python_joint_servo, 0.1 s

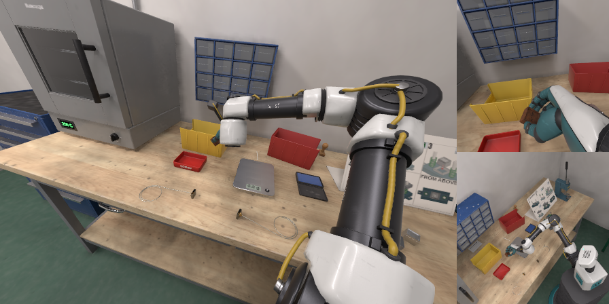R joints 3 123 111 -125 58 -35, 518 -476 163, 71 0 -70, 10 -99 11, 26, tips 15 29 124, 21 70 126, 4 70 126, -13 64 121, -27 65 109. Torso joints 239. Base. Head -48 27. Camera 121 -73 456, 54 -66 -53, -73 -67 10
arm.servo_j([0.058, 2.142, 1.942, -2.185, 1.016, -0.616])
arm.gripper.move(0.026)
arm.move_thumb(0.015, 0.029, 0.124)
arm.move_index(0.021, 0.070, 0.126)
arm.move_middle(0.004, 0.070, 0.126)
arm.move_ring(-0.013, 0.064, 0.121)
arm.move_little(-0.027, 0.065, 0.109)
torso.move(0.239)
base.move(0.000, 0.000, 0.000)
head.move(-0.831, 0.468)

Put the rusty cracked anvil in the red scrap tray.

arm.servo_j([0.060, 2.140, 1.943, -2.186, 1.017, -0.617])
arm.gripper.move(0.012)
arm.move_thumb(0.018, 0.054, 0.115)
arm.move_index(0.021, 0.055, 0.121)
arm.move_middle(0.005, 0.060, 0.123)
arm.move_little(-0.027, 0.066, 0.109)
base.move(0.037, 0.020, 0.030)
head.move(-0.829, 0.470)
